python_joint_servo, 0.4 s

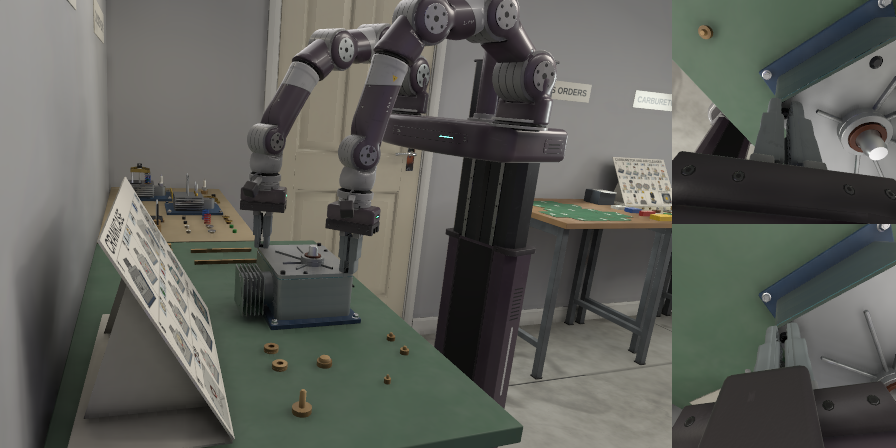R joints -14 67 22 56 0 35 138, 533 -75 113, -1 0 -100, -82 57 1, 8. L joints -8 50 38 76 0 16 -139, 448 137 113, 0 0 -100, 55 -83 0, 8. Torso joints 910. Base. Camera 1048 922 426, -57 -79 -23, -82 56 8
right.servo_j([-0.237, 1.173, 0.389, 0.980, 0.002, 0.606, 2.416])
right.gripper.move(0.008)
left.servo_j([-0.136, 0.866, 0.669, 1.326, -0.001, 0.280, -2.420])
left.gripper.move(0.008)
torso.move(0.910)
base.move(0.000, 0.000, 0.000)

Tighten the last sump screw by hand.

right.servo_j([-0.237, 1.174, 0.391, 0.980, 0.002, 0.600, 2.905])
right.gripper.move(0.000)
left.servo_j([-0.138, 0.872, 0.669, 1.319, -0.002, 0.281, -2.913])
left.gripper.move(0.000)
